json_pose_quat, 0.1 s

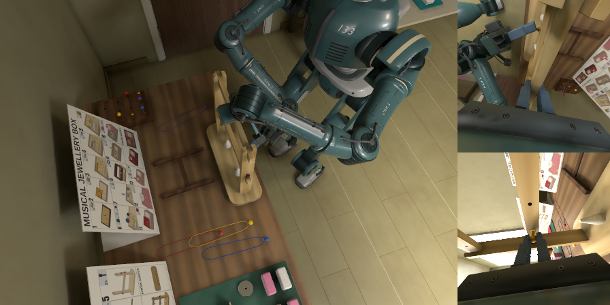R 494 111 170, 97 24 -7, -4 -14 -99, 13. L 507 54 328, -11 -41 -90, 95 -30 2, 13. Base. Camera 797 449 1097, -24 -36 -90, -81 58 -2
{"right": {"position": [0.494, 0.111, 0.170], "rotation": [0.511, -0.604, 0.413, -0.452], "gripper": 0.013}, "left": {"position": [0.507, 0.054, 0.328], "rotation": [0.137, 0.788, 0.575, -0.171], "gripper": 0.013}, "base": [0.000, 0.000, 0.000]}

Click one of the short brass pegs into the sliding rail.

{"right": {"position": [0.511, 0.102, 0.171], "rotation": [0.507, -0.597, 0.417, -0.461], "gripper": 0.000}, "left": {"position": [0.506, 0.054, 0.312], "rotation": [0.127, 0.786, 0.579, -0.175], "gripper": 0.000}}
